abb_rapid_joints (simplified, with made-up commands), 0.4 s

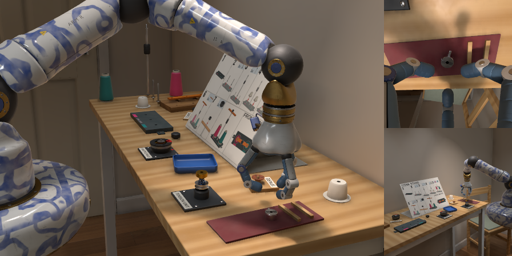R joints -22 59 -62 89 55 67 -16, 558 -141 63, 0 0 -100, 81 -58 0, 41, tips 0 -29 132, 24 14 132, -25 14 132. Torso joints 525. Base. Camera 81 -797 445, 40 87 -30, 91 -41 1
MoveAbsJ [-22.0,59.1,-61.9,89.4,55.4,66.5,-16.4], v10, fine, tool0;
g_MoveTo 41.1;
Set_thumb [0.0,-29.2,132.3];
Set_index [24.5,14.2,132.3];
Set_middle [-24.5,14.0,132.2];
Set_torso [525.5];
Set_base [0.0,0.0,0.0];

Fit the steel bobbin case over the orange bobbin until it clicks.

MoveAbsJ [-20.9,61.4,-59.0,90.3,57.4,63.0,-17.6], v100, fine, tool0;
g_MoveTo 36.5;
Set_thumb [0.0,-27.1,132.1];
Set_index [22.5,13.2,132.3];
Set_middle [-22.5,13.0,132.2];
Set_base [0.0,-0.1,0.0];
